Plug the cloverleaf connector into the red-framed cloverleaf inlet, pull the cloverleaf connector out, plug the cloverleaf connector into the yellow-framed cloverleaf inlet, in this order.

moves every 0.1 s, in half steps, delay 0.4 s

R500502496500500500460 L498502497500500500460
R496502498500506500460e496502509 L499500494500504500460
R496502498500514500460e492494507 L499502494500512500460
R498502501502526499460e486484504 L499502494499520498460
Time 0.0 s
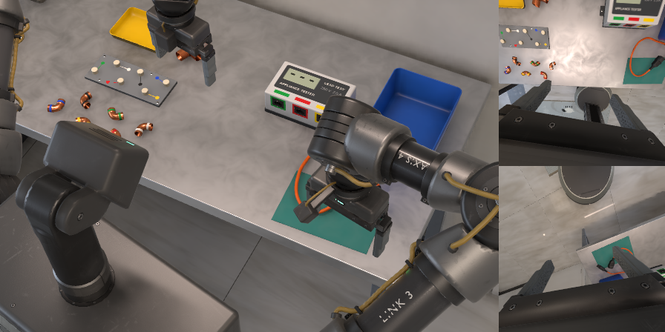C554 R529782419500600500421500562110e566699370 L460785512500600501578500438110e398700492

R500504504503534501460e485486507 L500504496496528498460
R503506510501538502460 L501508495496532498465
R504510514501540502473 L504510495497532499500
R507514519500540500500 L506514494497532499500
R509516523502538499500 L506514494498530497500
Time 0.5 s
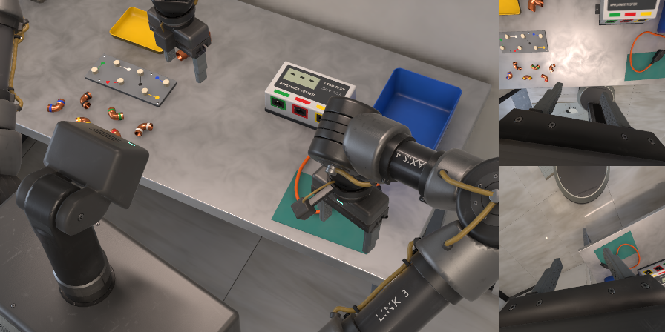C554 R529783420501600501432500574063e563695369 L460786512501600500570499428060e398700492

R510516524503538501500 L505516492498532497500
R509518527503540501500 L505516492498532497500
R511522530500540500500 L508518493498532497500
R513524534500540500500 L509520492498532497500e538526510
R516526537501538502500 L509522492499532498500e537530511
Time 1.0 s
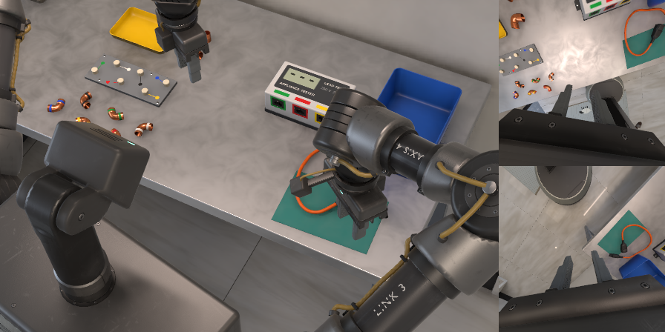C554 R532786426500600501462499592036e563698373 L462789512503600497546496412036e399702493

R516526537503538501500 L509522492498530497500
R517528539503538501500 L508522493498530497500
R517528539503540501500e486532543 L509522492498532497500
R518530541500540500500 L509524492500532496500
R519532542502540499500 L510524494500532496500e538532510
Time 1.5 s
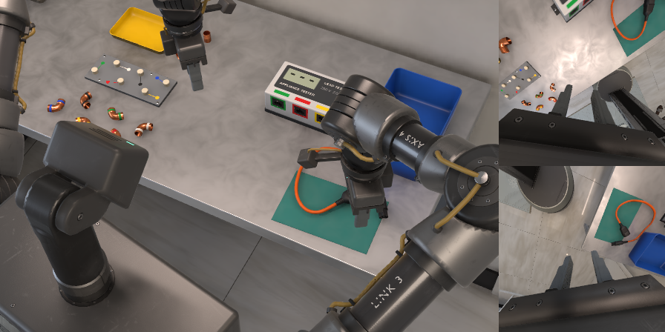C554 R536792436500600501496499600036e563704379 L465793511504600494520493402036e401705494

R516534542503538501500 L510524494500530496500e537538511
R516534542503538501500 L509526492498530497500
R518536541501540502500 L509524492498532497500
R518536541501540502500 L511522491500532496500
R517538539503540501500 L511522491499532494500
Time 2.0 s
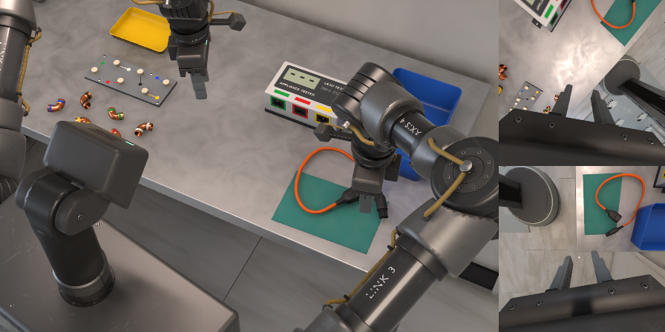C554 R541799447500600502530498595036e561711387 L468799510506599491491492401036e403710496

R516538537503538501500 L509524492499530494500
R514540536501538502500 L508522493499530494500e536532506
R514540536501538502500 L508520493501530495500e534532505
R514540531500540500500 L508520493501532495500
R511540526500540500500 L508518493499532494500
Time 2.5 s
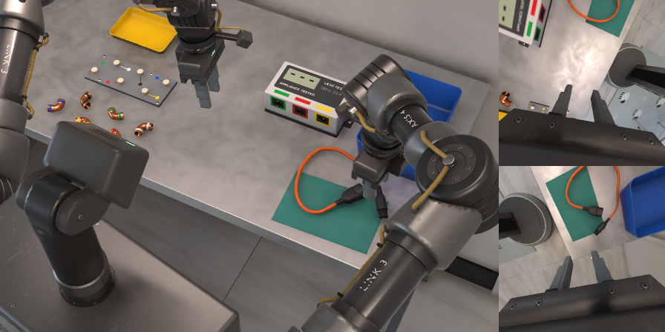C554 R546808458500600503561498579036e557720395 L471805509507599488463491407036e406713497

R511542522501540502500 L508516493499532494500
R510542520503540501500 L506516494499530494500
R509542515500540500500 L506514494500530493500
R506542513500538500500 L503512493500532493500
R502542508501538502500 L501508495500532493500e529522501
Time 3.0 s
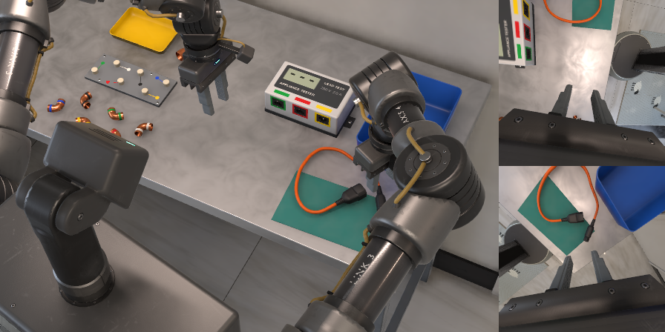C554 R550818468499600503585499553036e552730403 L473809508508599485439494421036e408717498

R501542502501538502500 L501506495500530493500e527524502
R501538495501536502500 L500506493501526495500
R498528492500528500500 L499504494500520496500
R497518488500518500500 L499502494501514497500
R494510487
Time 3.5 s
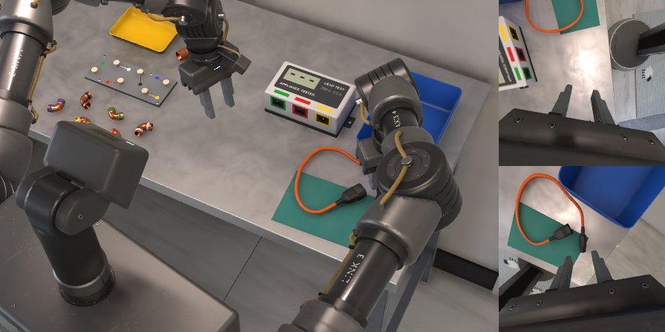C554 R552828473499600504598500521036e548741408 L474812508510598483419498441036e408720499

hold
hold
hold
hold
hold
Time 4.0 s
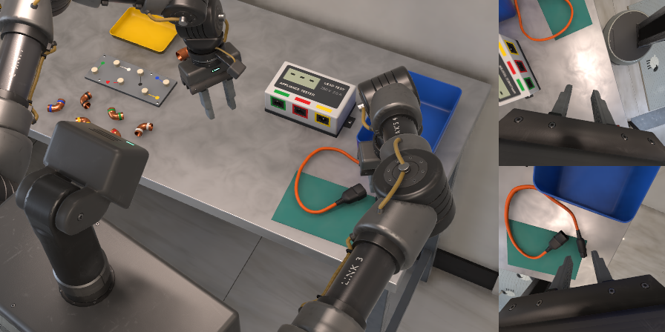C554 R552832474500600505600500507036e547744408 L475812508511598482413500450036e408720499

R495504484 L496502493
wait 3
R496520489500502500497
R495538491
R495550491
R495550491500502500500
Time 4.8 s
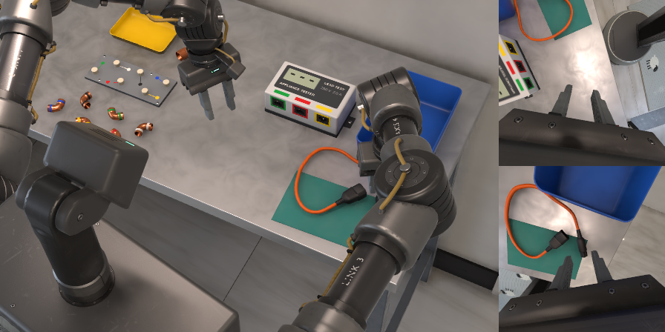C554 R552832473500600505600500507036e548744408 L474813507511598482413500450036e408720499

R496542489
R496532486
R496516486500502500500
R495508484
hold
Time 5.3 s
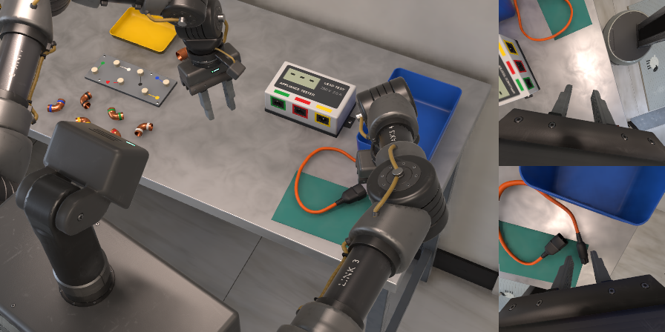C554 R552841474499600505600500506033e545751410 L474813508511598482413500450036e408720499

hold
hold
R494514483
R494526483497500499495
R494530483
R496520486
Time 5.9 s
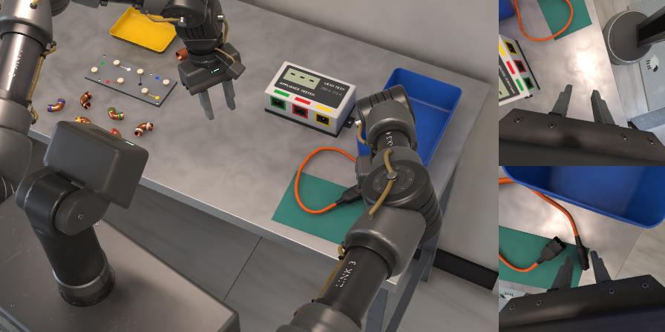C554 R552844475500600505600500505033e544753410 L474813507511598482413500450036e408720499

R494512483
hold
hold
R496502481500502500472
hold
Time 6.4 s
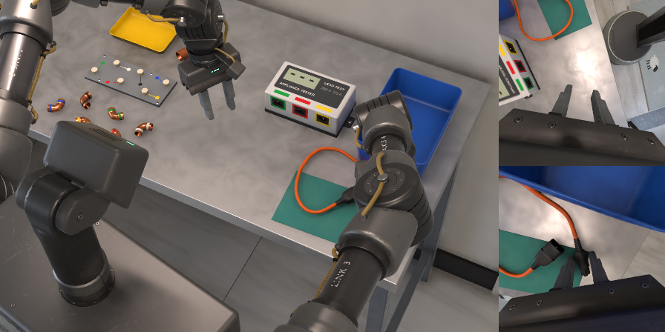C554 R552849475500600504600500506028e542756411 L474813508511598482413500450036e408720499

hold
hold
hold
hold
R487482487498496501500
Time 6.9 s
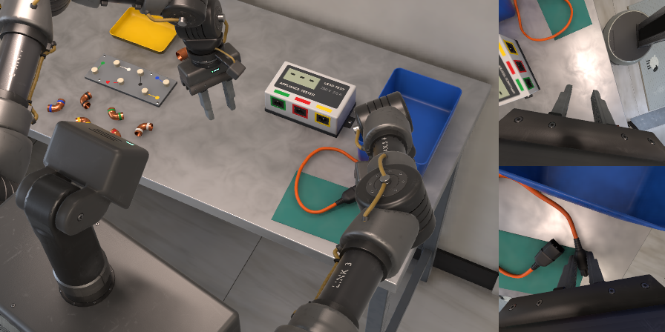C554 R552849475500600505600500505019e542756411 L474813507511598482413500450036e408720499

R476460491498492501500
R453446500500484500500
R430450505500478500500
R412466509498472501500
R405486508498470501500
R406506499500470500500
R415520486500468500500
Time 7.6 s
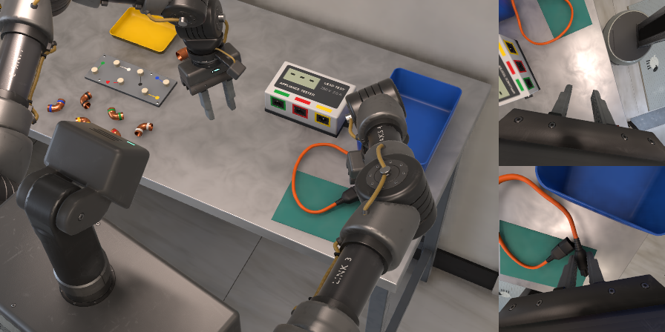C554 R544839478500600505599500515019e541749412 L475813507511598482413500450036e408720499

R445528470500474500500 L499500494
R472526465500480500500
R492516472
R497508483499496503500
hold
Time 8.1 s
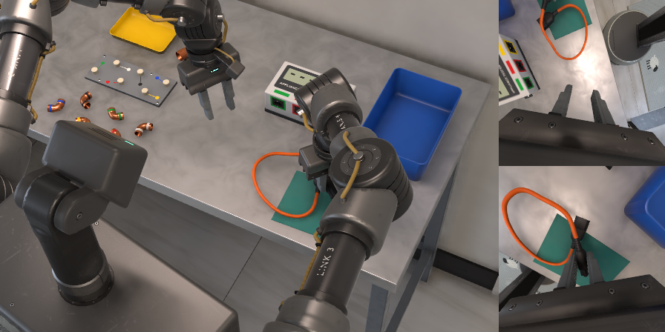C554 R523840479499600505591499541019e534748416 L474813508511598482413500450036e408720499

hold
hold
R514502508499500498500
R529506520497500499500
R533518524
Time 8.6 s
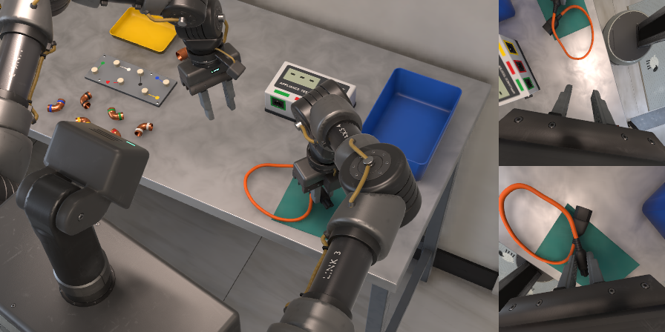C554 R523842476497600505589500545019e536748414 L474813507511598482413500450036e408720499

R527526518e413554527
R517528509e426550521
R508522498e445542514
R502520485e462540507
R502514480499502498515e473530505
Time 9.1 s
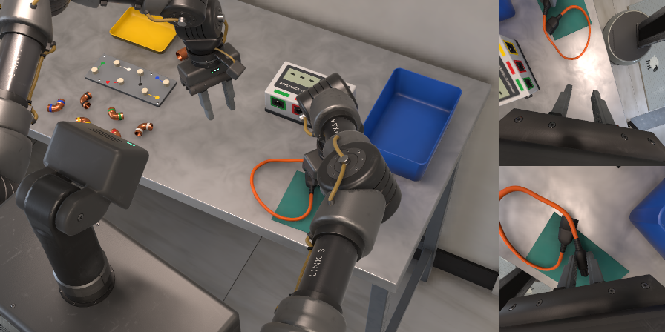C554 R529845483497600503589501545019e526753419 L474813507511598482413500450036e408720499

R498512478497502499500e476526503
Re479522503
hold
hold
hold
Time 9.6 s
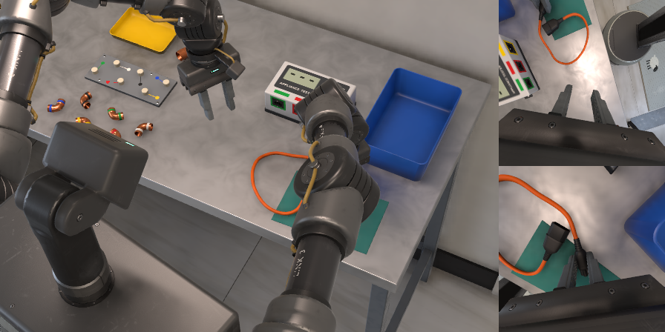C554 R530849486498600504589500545024e521756420 L474813507511598482413500450036e408720499

hold
hold
hold
R497502479
R498502478
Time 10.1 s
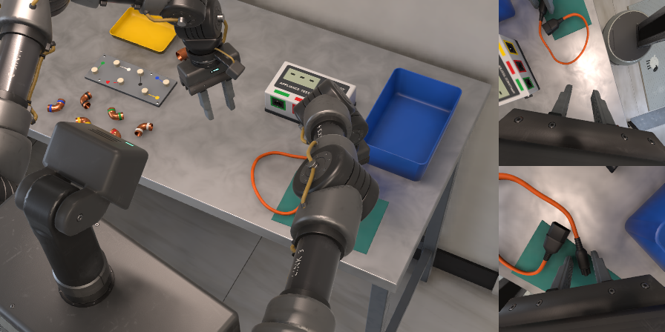C554 R530849485498600503589500545034e521756420 L474812507511598482413500450036e408720499

hold
R499500479
hold
hold
R498476478
R502448473500502500500e512478497 L501502495
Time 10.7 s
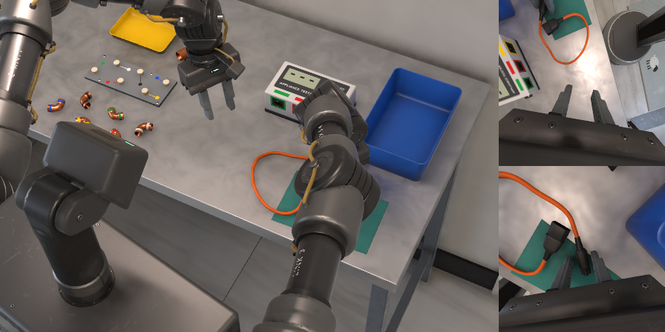C554 R530849485498600503589500545034e522755420 L474812507511598482413500450036e408720499

R514422461500512500500e539458488 L522502487
R519414446498524501500e555452479 L547502477500502500500
R528416434497534502500 L574504467
R533426424497538502500 L589508462500502500500
R541434417497540502500e566452455 L595512459500502500500
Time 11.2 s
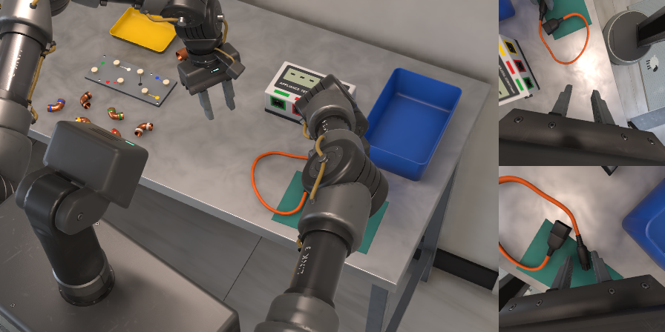C554 R531841484498600504590500545034e530747417 L475813507511598482413500450036e409720499

R543440413496542500500e560452452 L593514460501502502500
R543448409496542500500e555454448 L592516459500502500500
R544456406496542500500e551460446 L592520459500502500500
R545464408495542503500e543464448 L587526459
R543470413495542503500e542476446 L586532460500502500500
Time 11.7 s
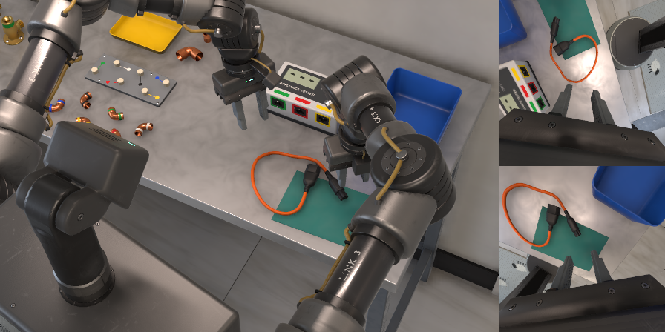C554 R539821469499600505599500516034e552731403 L495814500510598482412500452036e430723493

R540476420496542500500e535484453 L581546463500502500500
R534482428496542500500e524482462 L571554467500502500500
R528488441496542500500e516488472 L545554473
R519490454497540499500e512498481 L517550482
R509496472497534499500 L498532492500500500500
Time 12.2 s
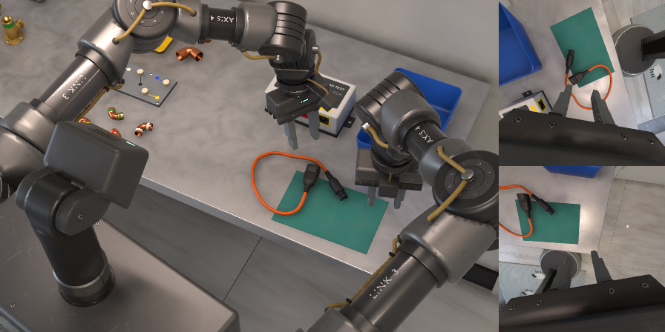C554 R551810447500600503598501479034e567720385 L519820491509598481411499454036e455732480

R501498486497524499500
L488504496
R497502495500504500500
hold
hold
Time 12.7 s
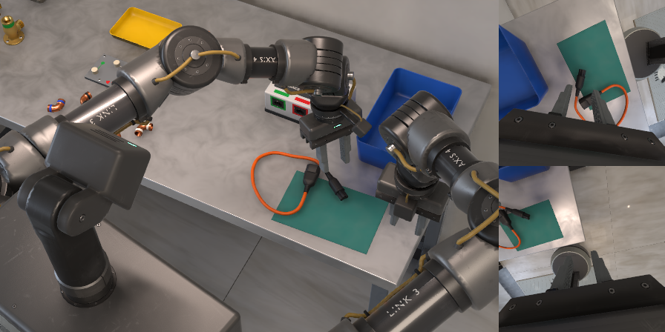C554 R557807436500600501586500448034e571717377 L530831487508598480411498455036e464741471

hold
hold
hold
R495500499 L485504495
hold
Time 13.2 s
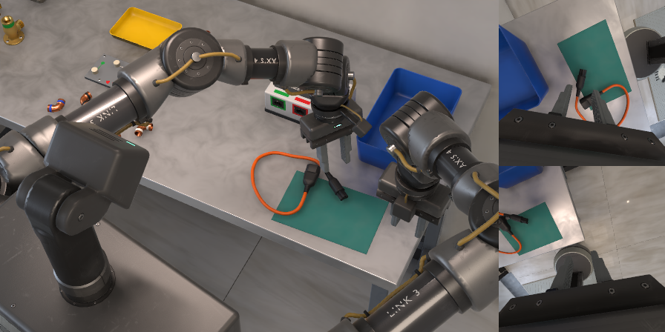C554 R557807436500600501584500445034e572717376 L530831487508598480411499455036e464741471

hold
R496502498
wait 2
L488522491500498500497
L489540490502498499500
L490554487
L491552489
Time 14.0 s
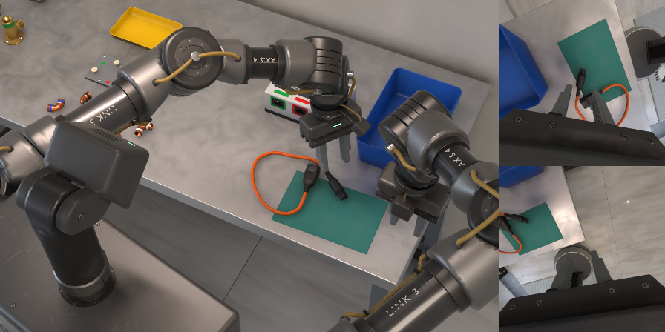C554 R556807436500600501584500446034e571717377 L529831487508598480411499455036e464741472

L491544489
L489532490
hold
L486508492
hold
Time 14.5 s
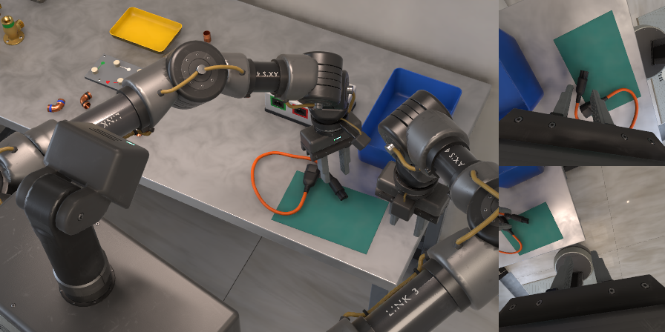C554 R556807437500600501584500446034e571717377 L530841487509598481411499455033e465748470

hold
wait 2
L483514491
L482526490500498500495
L484528489
L488520491e515536475
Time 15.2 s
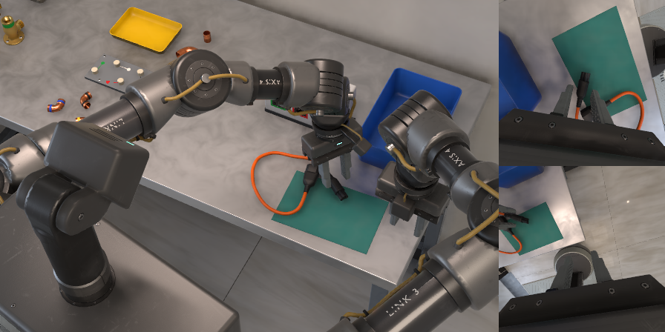C554 R556807436500600501584500446034e571717377 L530843486509598481411500455033e466751469

L488512491
hold
hold
L484502493500500500472
hold
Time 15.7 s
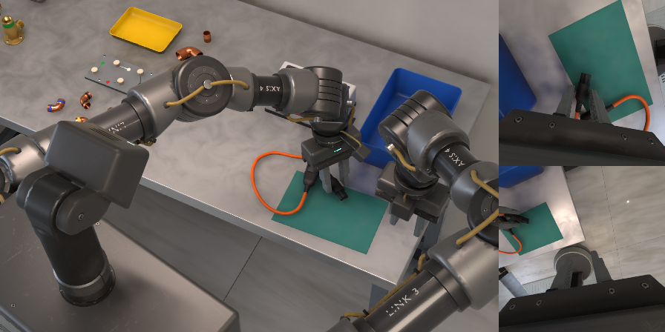C554 R556807436500600501584500446034e571717377 L530848486509598481411500455028e466754468

hold
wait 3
R496502498501508502500 L485478502
R496502498500518504500 L482452513500496500500
R496500498501526506500 L480430521501488502500
R496500500504530507500 L476428522500480504500
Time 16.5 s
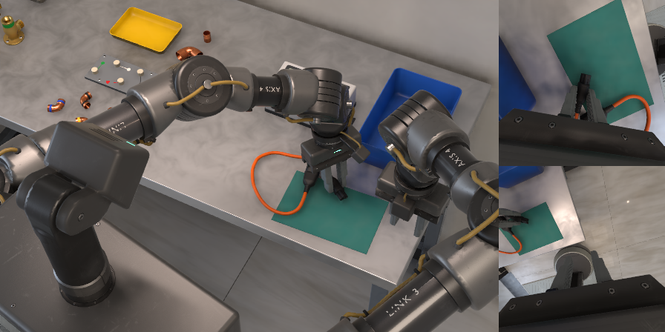C554 R556807436500600501584500446034e571717377 L530848486509598481411500455019e466754469

R497500502505532509500 L473434521501470506500
R497502502503534510500 L472446515502462508500
R496502505502534511500 L469456511502460508500
R497502507501532509500 L468462510501460506500
R497502507501532509500 L467468508501460506500
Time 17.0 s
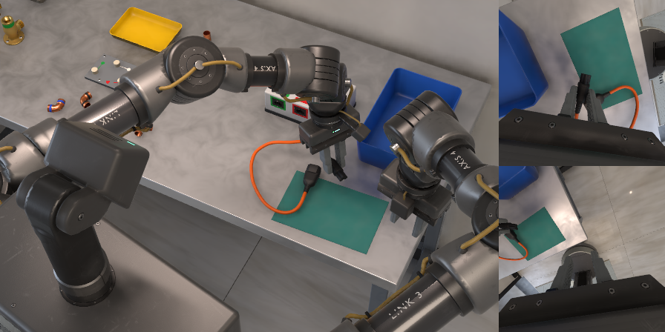C554 R556807437496600503572505431034e574720375 L529834492510598483415500447019e463742473

R497502507501532509500 L467472508501460506500
R497502507502532511500 L468476505501462506500
R497502507502534511500 L467480504501460506500
R498502504499534510500 L467484504503460505500
R498502504499532510500 L467488504502460503500
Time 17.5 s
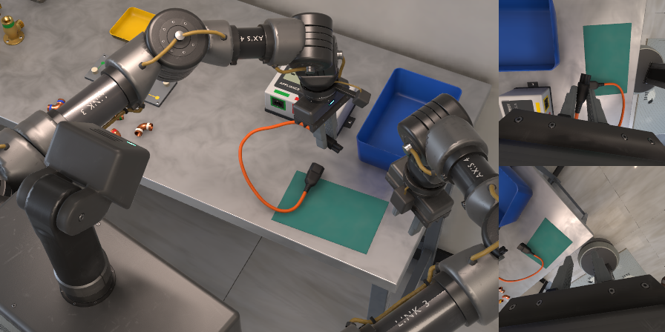C554 R556807439489599507548511413034e576724373 L525822497510599489438498421019e457735478

R496500505499532510500 L467492504502462503500
R495502503500532512500 L467496504502462503500
R497500502500530512500e497512514 L472498500501466502500e505508497
R497502499499526510500 L476500498501470502500e507508496
R497500499498520508500 L482502497501478502500e514512492
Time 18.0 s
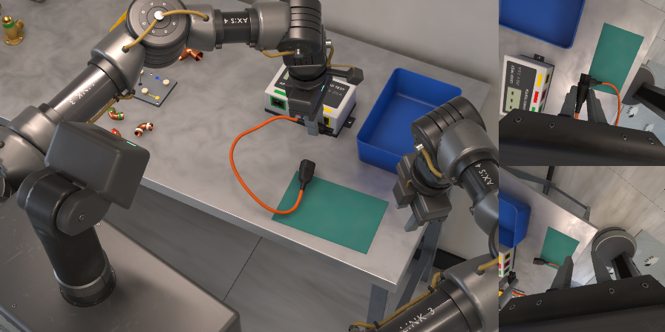C554 R556807442483598511520514403034e578727371 L519816500510599496469499405019e450732483

R496502498499514505500 L484504496501484502500e519514489
R496500498499508503500
hold
hold
hold
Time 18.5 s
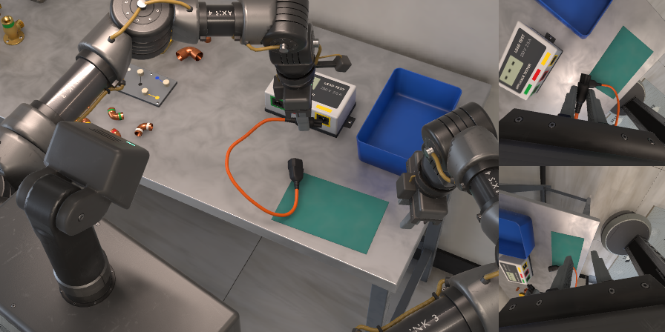C554 R556807443477596514496514401034e579729369 L515815502510599500495500400019e446732486

hold
hold
L494502494
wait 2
L486502497500490500500
L475504501500480500500
L466508506502470499500
L465512507502466499500e498510504
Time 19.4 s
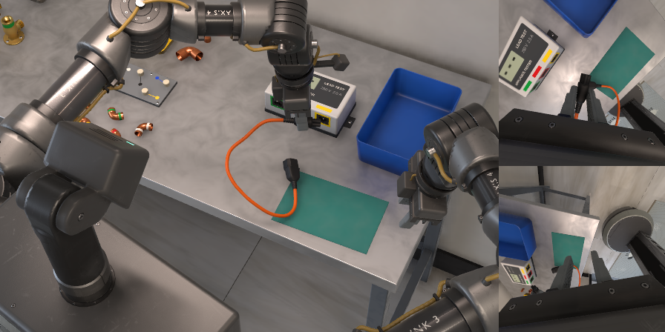C554 R556807443477596515494514401034e579729369 L514815502510600500497501400019e446731486

L466518509502462499500e501510502
L473520509502462499500
L477526509502460499500
L483530510502462499500
L486534511502462499500
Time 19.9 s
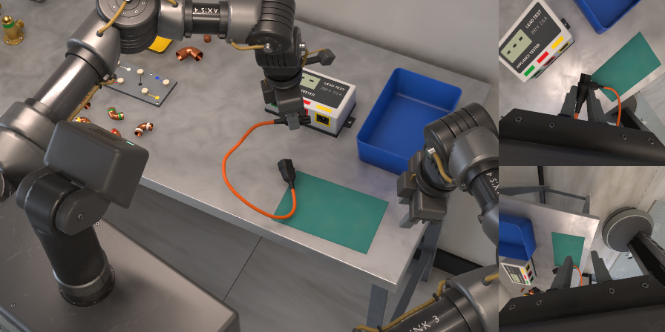C554 R556807443477596515494514401034e579729369 L508817504511599504522502402019e439732490

L488534512502462496500
L494534513502460496500
L497534514502462496500
L501536513502462496500
L502536515504462495500
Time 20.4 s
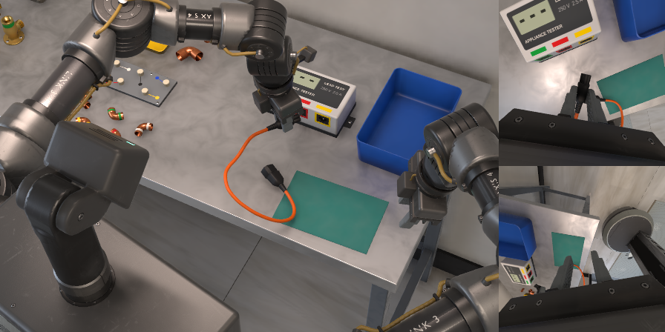C554 R556807443477596515494514401034e579729369 L505825508510599510553503416019e437738493

L503532517504462495500
L505526516503466493500
L503522512501470495500
L503518510502476496500
L504516511502484499500
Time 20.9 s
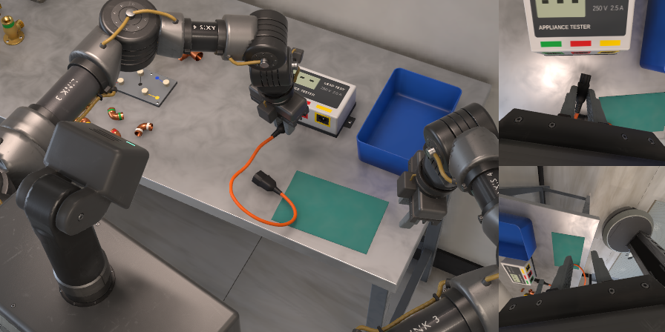C554 R556807443477596515494514401034e579729369 L506833513509598515579502438019e439746492

L506514513502492499500
L502508508
L497504499
hold
hold
